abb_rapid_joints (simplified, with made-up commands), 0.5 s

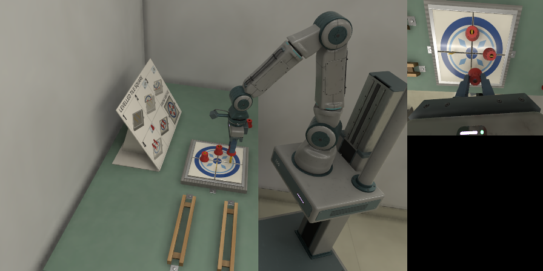R joints 44 8 32 134 -7 39 -172, 386 -82 101, 1 -1 -100, -26 -97 0, 25. Torso joints 499. Base. Camera 809 797 915, -26 -74 -62, -96 27 7
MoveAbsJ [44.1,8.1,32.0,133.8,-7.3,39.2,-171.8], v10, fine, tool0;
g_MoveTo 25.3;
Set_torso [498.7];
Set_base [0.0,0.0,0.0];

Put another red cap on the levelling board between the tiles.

MoveAbsJ [53.5,9.6,44.7,134.1,-11.1,39.2,-172.1], v150, fine, tool0;
g_MoveTo 14.4;
